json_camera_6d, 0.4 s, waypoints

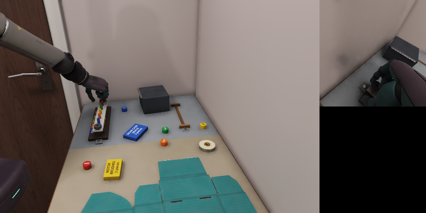R -259 -35 1028, -10 73 68, 90 -22 37, 18, tips 18 25 125, 16 72 126, 6 44 74, -10 40 66, -21 39 60. Base. Camera 483, -3 -89 -45
{"arm": {"position": [-0.259, -0.035, 1.028], "rotation": [-0.415, -0.652, 0.635, 0.904, -0.219, 0.366], "gripper": 0.018, "thumb": [0.018, 0.025, 0.125], "index": [0.016, 0.072, 0.126], "middle": [0.006, 0.044, 0.074], "ring": [-0.010, 0.040, 0.066], "little": [-0.021, 0.039, 0.060]}, "base": [0.000, 0.000, 0.000]}

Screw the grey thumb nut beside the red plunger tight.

{"arm": {"position": [-0.240, -0.025, 1.009], "rotation": [-0.410, -0.639, 0.651, 0.908, -0.216, 0.360], "gripper": 0.017, "thumb": [0.016, 0.024, 0.125], "index": [0.015, 0.067, 0.124], "middle": [0.007, 0.044, 0.072], "ring": [-0.010, 0.040, 0.066], "little": [-0.021, 0.039, 0.059]}, "base": [0.000, 0.000, -0.002]}
